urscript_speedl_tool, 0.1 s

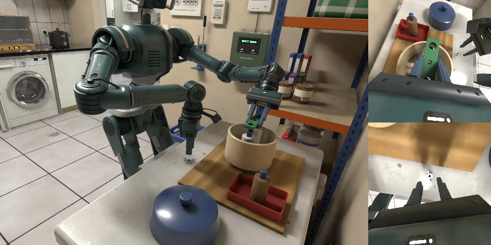R 44 410 691, 1 100 0, -18 0 -98, 36. L 259 301 702, -39 70 -60, -84 0 55, 31. Base. Camera 1325, 2 41 91, 100 -6 0

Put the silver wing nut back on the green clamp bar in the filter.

speedl(in_tool([-0.001, 0.000, 0.072, 0.00, 0.00, 0.00]), a=5) # right
rq_move(185) # right
speedl(in_tool([-0.050, -0.001, 0.039, 0.00, 0.00, 0.00]), a=5) # left
rq_move(254) # left
set_base([0.000, 0.000, 0.00])
